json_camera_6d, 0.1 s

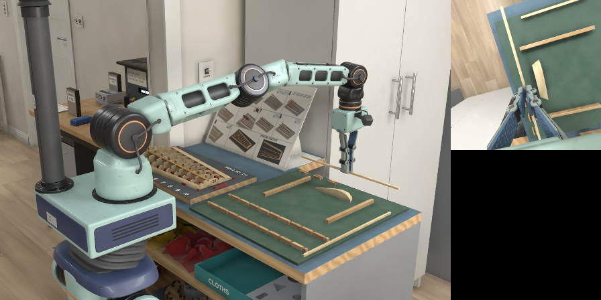R 366 50 1726, 2 94 34, -76 24 -61, 5. Base. Camera 701, -1 -95 -33
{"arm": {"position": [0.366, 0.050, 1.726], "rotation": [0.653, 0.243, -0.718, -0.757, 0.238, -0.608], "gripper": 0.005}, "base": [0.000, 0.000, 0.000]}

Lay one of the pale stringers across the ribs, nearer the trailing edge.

{"arm": {"position": [0.361, 0.044, 1.726], "rotation": [0.653, 0.243, -0.717, -0.757, 0.239, -0.608], "gripper": 0.000}, "base": [0.000, 0.000, 0.000]}
